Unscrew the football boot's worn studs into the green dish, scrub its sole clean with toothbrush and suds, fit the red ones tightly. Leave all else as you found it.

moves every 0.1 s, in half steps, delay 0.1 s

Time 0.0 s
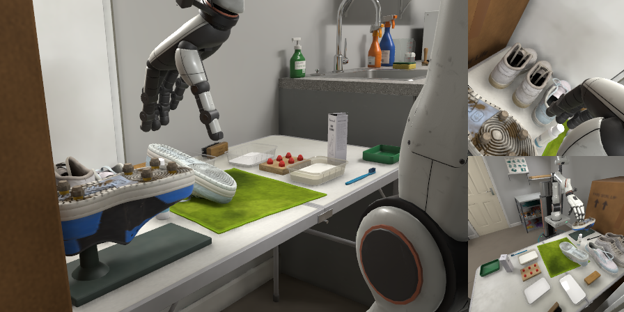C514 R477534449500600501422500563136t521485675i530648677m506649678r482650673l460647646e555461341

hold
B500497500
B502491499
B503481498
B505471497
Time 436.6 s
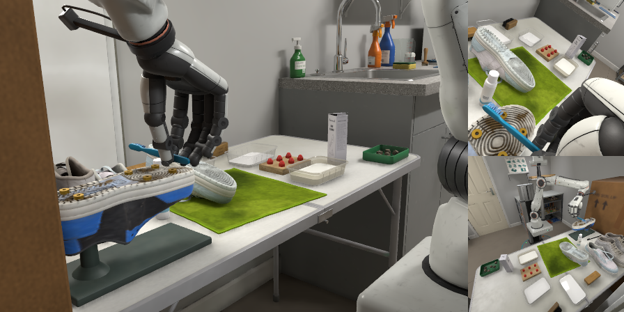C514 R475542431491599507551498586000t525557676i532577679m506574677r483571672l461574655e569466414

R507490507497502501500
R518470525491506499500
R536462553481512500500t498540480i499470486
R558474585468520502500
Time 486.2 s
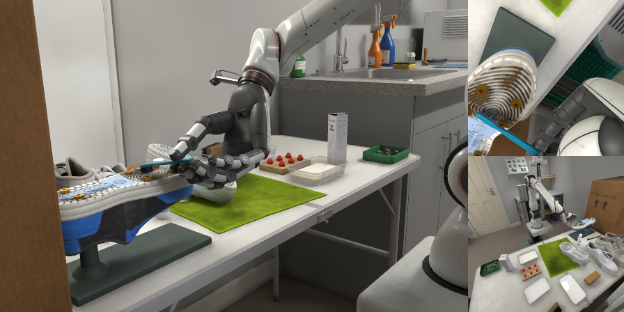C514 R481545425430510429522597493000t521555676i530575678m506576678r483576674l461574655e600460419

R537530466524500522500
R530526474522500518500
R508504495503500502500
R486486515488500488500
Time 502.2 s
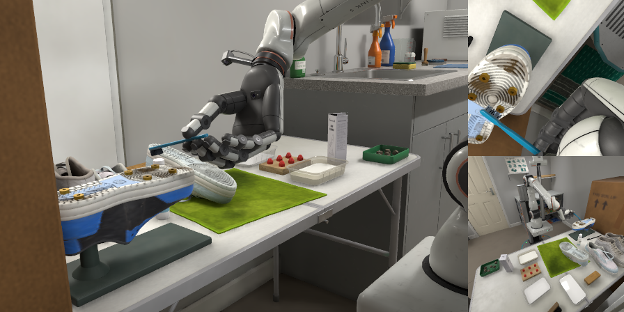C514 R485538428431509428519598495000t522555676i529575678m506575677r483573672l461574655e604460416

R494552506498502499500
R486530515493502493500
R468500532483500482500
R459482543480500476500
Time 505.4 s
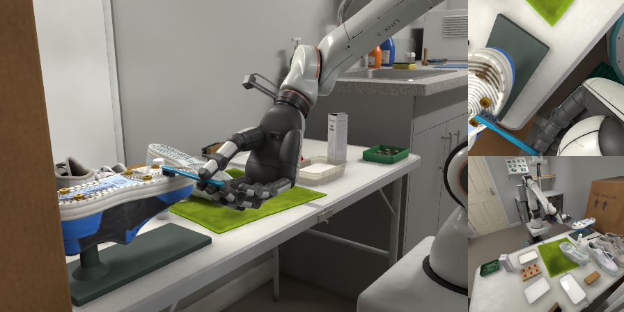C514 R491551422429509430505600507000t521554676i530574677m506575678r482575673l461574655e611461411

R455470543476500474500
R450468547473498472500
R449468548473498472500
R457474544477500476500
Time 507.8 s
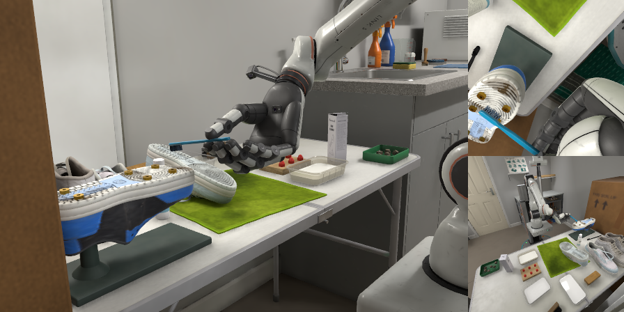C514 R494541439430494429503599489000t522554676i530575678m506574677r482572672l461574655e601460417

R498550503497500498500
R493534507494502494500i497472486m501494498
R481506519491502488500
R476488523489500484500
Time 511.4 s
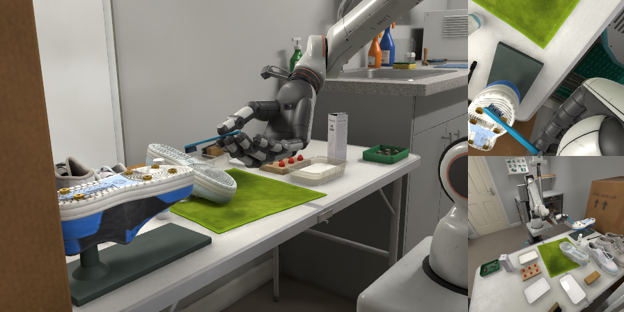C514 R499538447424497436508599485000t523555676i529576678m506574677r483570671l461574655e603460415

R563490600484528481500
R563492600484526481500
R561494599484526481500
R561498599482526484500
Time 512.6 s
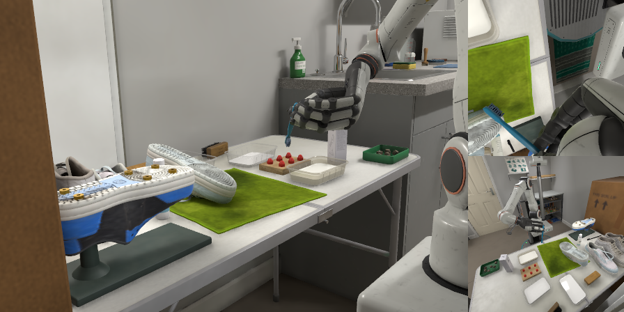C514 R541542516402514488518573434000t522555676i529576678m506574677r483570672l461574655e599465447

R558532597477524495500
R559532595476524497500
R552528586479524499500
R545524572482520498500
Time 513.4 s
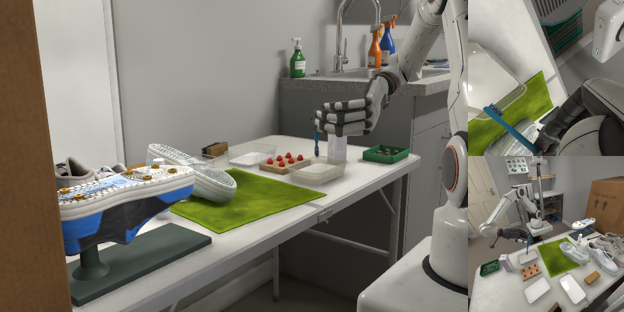C514 R557551543401515506504556417000t522555676i529576678m506574677r483570672l461574655e606477470

R501498498500502500500
hold
R503508507
R507524519
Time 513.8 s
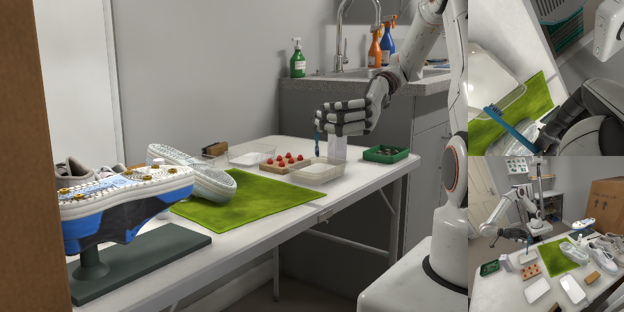C514 R557551543401515507503556417000t522555676i528576678m506574677r483570672l461574655e606476470

R508542521
R506550513
R504544505
R502530501
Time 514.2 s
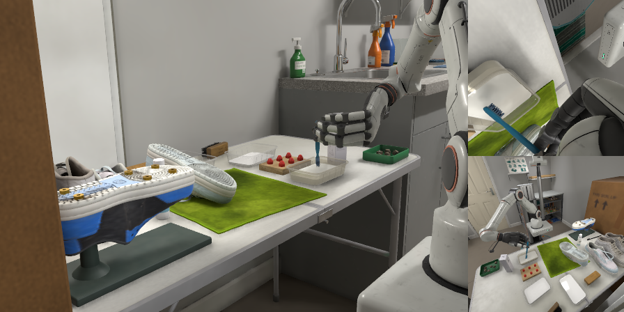C514 R558561547401515506503555417000t522555676i528576678m506574677r483570672l461574655e607481476

R499514497
R499504497
hold
hold
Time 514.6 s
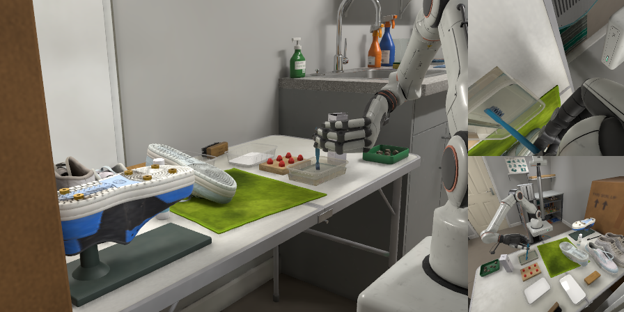C514 R558564547401515507503556417000t522555676i528576678m506574677r483570672l461574655e607482477

R501482498
R501454498
R493428489503498499500
R482418472506494499500t502542479i499470485m501494497r501496498
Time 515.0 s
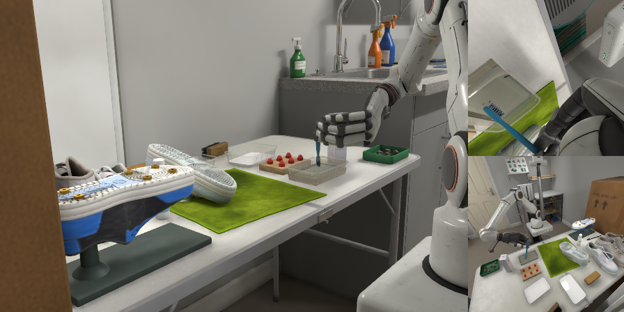C514 R558557547401515507503556417000t522555676i528576678m506574677r483570672l461574655e607481476

R465428446510486499500
R449450419514480499500
R436470402516476501500
R433476395518474502500
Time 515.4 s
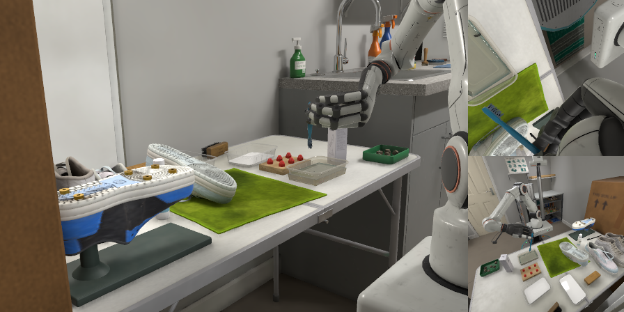C514 R548544530401516496513564424000t522555676i529576678m507574677r483571672l461574655e601470459

R432476392518472502500
R435478396518472502500
R433478395518472504500
R433478395518472504500
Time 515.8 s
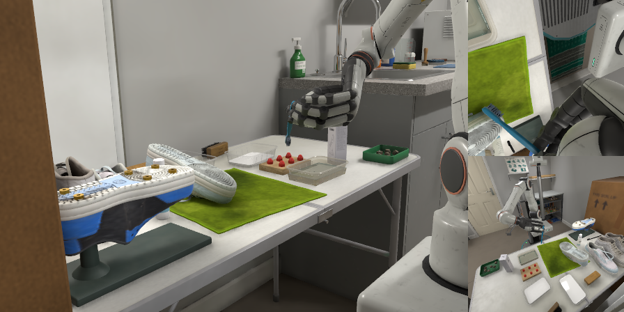C514 R535540510403516482524573436000t522555676i529576678m507574677r483571672l461574655e598464445

R435478396516472505500
R433478395515472507500
R434478398516474508500
R433478395518472509500
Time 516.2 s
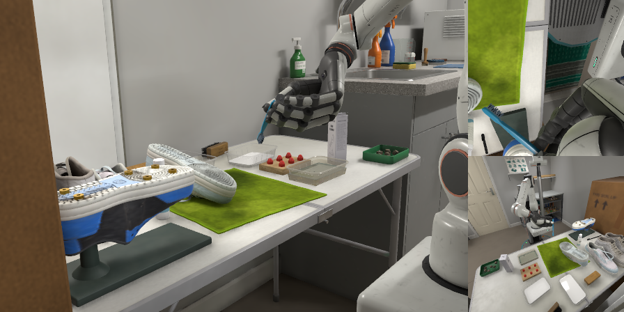C514 R518534484408516464532583454000t522555676i529576678m507574677r483571672l461574655e597460425

R435478396515472509500
R434478398514474511500
R434478398514474511500
R433476395514472511500
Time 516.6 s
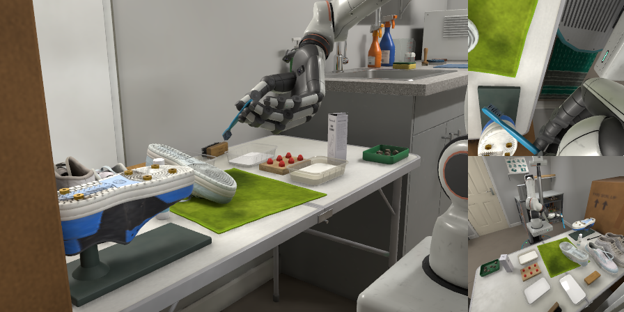C514 R504529460416514448533590471000t522555676i529576678m507574677r483571672l461574655e602460415

R432476397513472513500
R432478397512474515500
R434480398510474514500
R434484401509474515500
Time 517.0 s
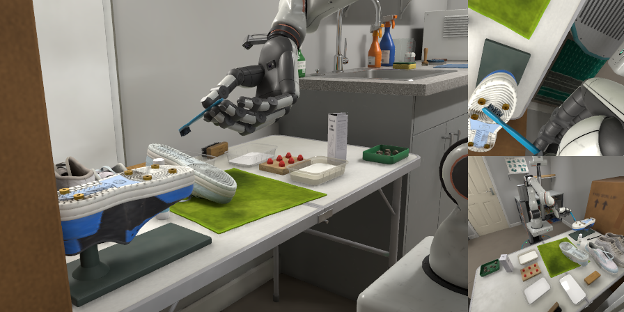C514 R491525440425513435529594485000t522555676i529576678m507574677r483571672l461574655e605460414

R447502423509480512500m500494497r501496498
R468532452505488508500
R488548481
R498550496499498502500
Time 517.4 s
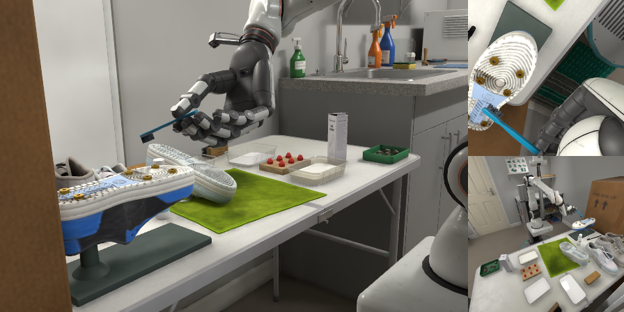C514 R481530425433511426524597493000t522555676i529576678m506574677r483571672l461574655e603460417

R502534501
R502518501t501542479r500497498
hold
hold
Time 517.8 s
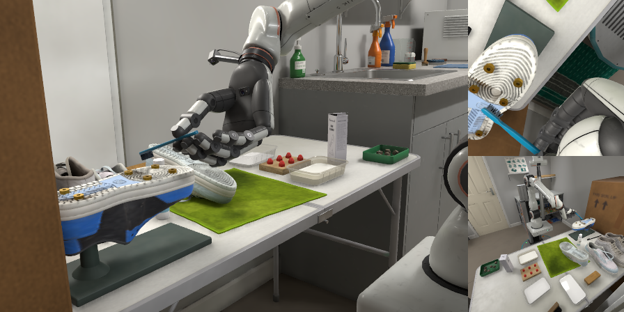C514 R481535425434511426523597493000t522556676i529576678m506575678r483572672l461574655e601460418

hold
R503526499
R501552498500502500500
R501554498
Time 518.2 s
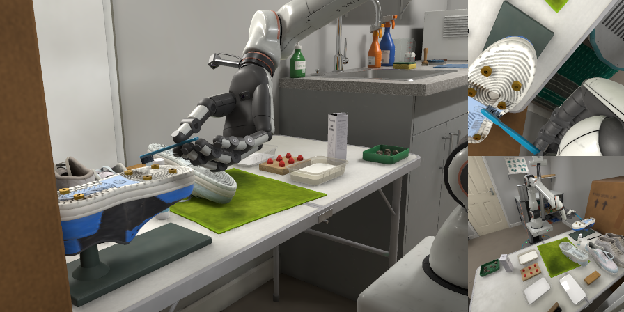C514 R482539425434511426524597493000t522556676i529576678m506575678r483573672l461574655e601460418

R500536504498500499500
R487510518492500490500
R470484529482500480500
R462472535478500475500t504542480r502490496
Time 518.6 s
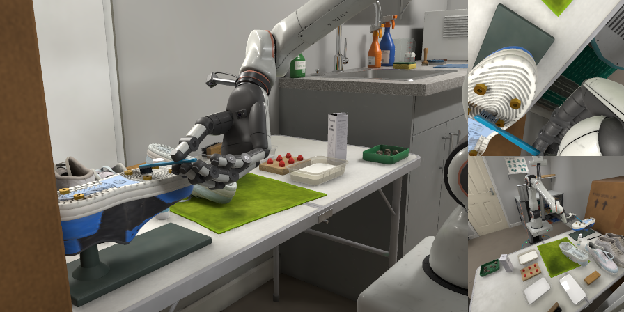C514 R479544427434510426528595488000t520555676i529574677m506576678r482577674l461574655e595460422

R465476535480500476500
R491494511494500491500
R518512485508500510500
R533518469516502519500
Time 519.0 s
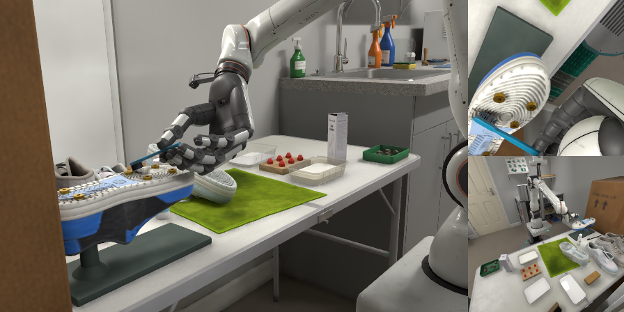C514 R475541431435511425537591481000t520555676i529574677m506576678r483577674l461574655e585462429

R535522470518502520500
R535522470517500518500
R529520476515500514500
R508502495503500502500i498473487m500491496
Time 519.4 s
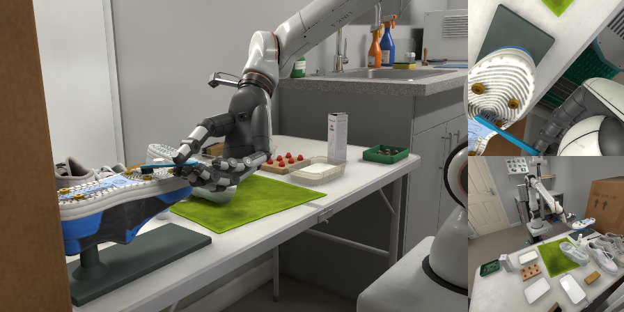C514 R482546424433510427521598494000t520555676i529574677m506576678r483577674l461574655e599460419

R482484517490500486500
R469478530483500478500
R468476532480500478500
R469476530479500480500
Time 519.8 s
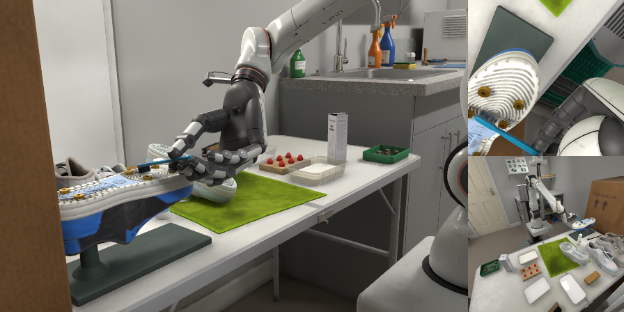C514 R478543428434511426531594487000t520555676i530574678m506576678r483576674l461574655e594460423

R472480527483498482500
R494496506495500497500t505543479
R519512484507500511500
R532520471515500518500
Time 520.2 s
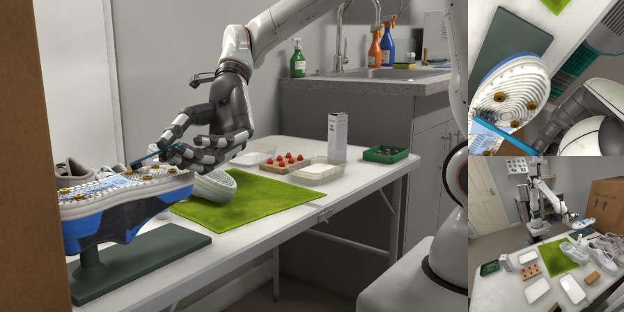C514 R475541431435510425536591481000t521555676i530574678m506576678r483576674l461574655e585462429

R535522470517500518500
R534522472517500518500
R529520476517500515500
R508504495504500500500
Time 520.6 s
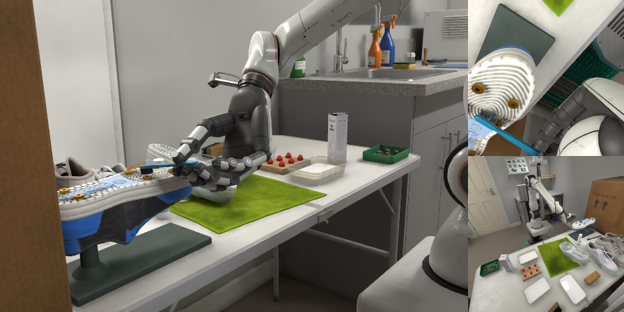C514 R482546425433510426522597493000t521555676i530574678m506576678r483576674l461574655e597460421

R482484517488500485500
R469476530482500480500
R468476532480500478500
R467476531480500478500
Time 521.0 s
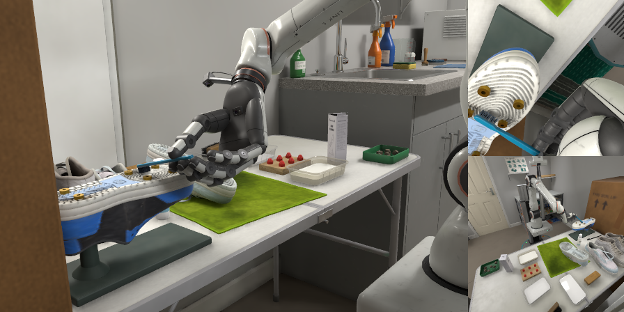C514 R478543428434511426530594487000t521555676i530574678m506576678r483576674l461574655e594460423

R470480529483500482500
R494496506495500497500
R519514484508500510500
R532520471516500517500t506543480i497474487r501489495
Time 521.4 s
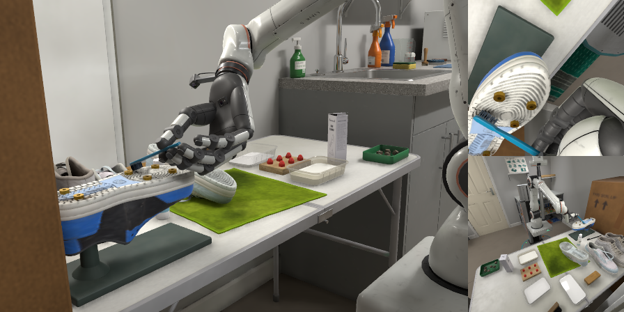C514 R475541431435510425536591481000t521555676i530574678m506576678r483576674l461574655e585462429

R534520472516500519500
R534522472517500518500
R529520476517500515500
R512508491507500504500
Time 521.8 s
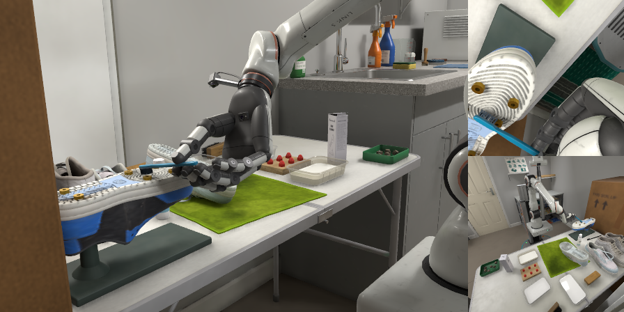C514 R482546424433511426522597494000t521554676i531574678m506575678r482576673l461574655e597460421

R497494505494500494500
R492494509
R497498505498500496500
hold
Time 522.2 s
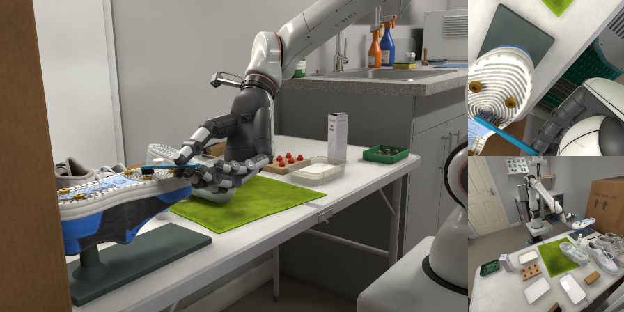C514 R481546425433510426523597493000t521554676i531573678m506575678r482576673l461574655e598460420

hold
R500456500
R498420496
R480440476498502503500
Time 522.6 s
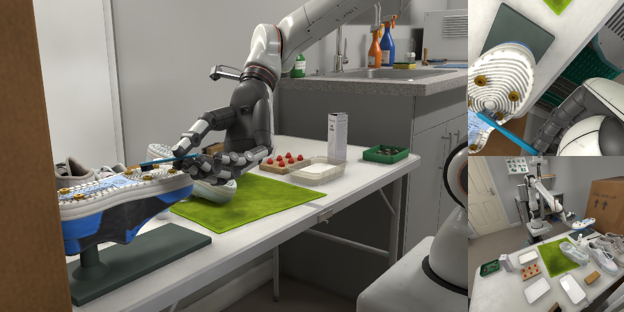C514 R481540425433511427523597493000t522554676i531574678m506574678r483573672l461574655e599460419

R458486453498504508500
R449508442497504512500
R449508442499504513500
R450508443499504513500
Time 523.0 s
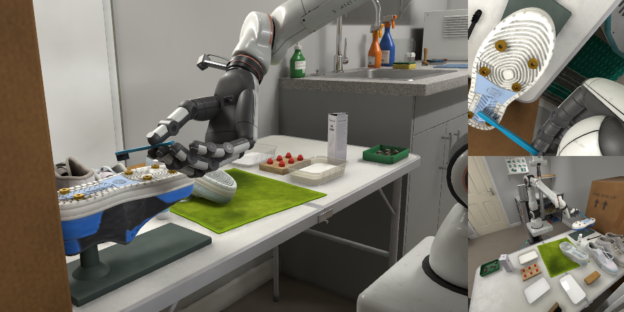C514 R472536415431506428517598492000t522554676i531574678m506574678r483573672l461574655e601460418

R454512448498504511500
R471534468499504506500
R492552490
R503552499
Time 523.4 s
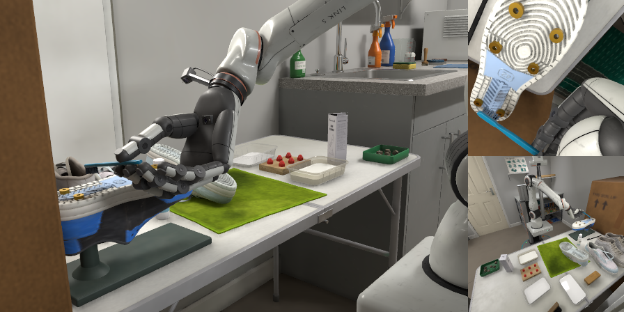C514 R463541406429501430510599491000t522554676i531574678m506574678r483573672l461574655e597460420

R504540500502500501500t505544479i496473486r501494497
R514530492507500507500
R523524481512500512500
R529520476513500513500
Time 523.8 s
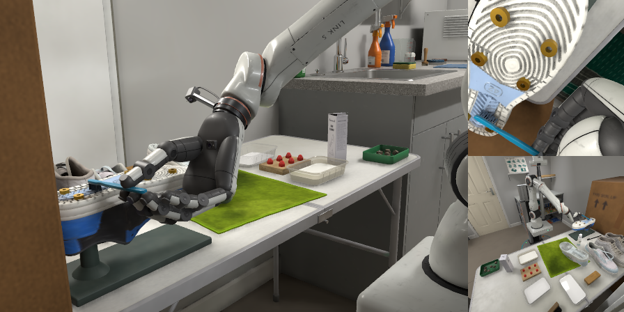C514 R465549405429500429506600495000t521554677i530573677m506575678r482575673l461574655e594460421

R524516480513500510500
R507502497503500499500
R487488513490500489500
R475482525484500483500
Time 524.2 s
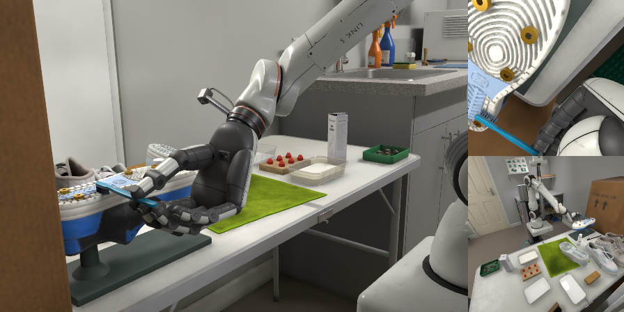C514 R468551402429500429501600500000t521554676i530574677m506575678r482575673l461574655e599460419

R478484524486500484500
R497498505496500495500
R516512486506500509500
R526518476512500515500
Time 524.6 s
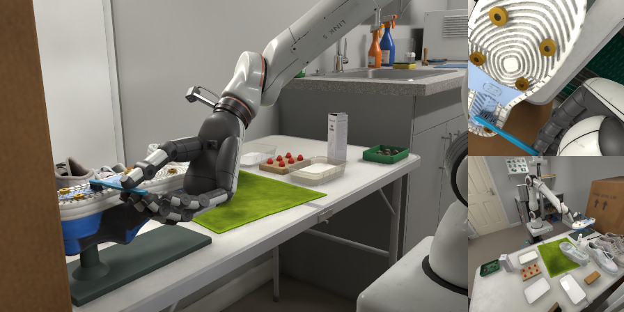C514 R466550404429501429505600496000t521554677i530573677m506575678r482575673l461574655e596460420

R526516481513500513500
R507502497502500501500
R486488515488500488500
R475482525484500483500
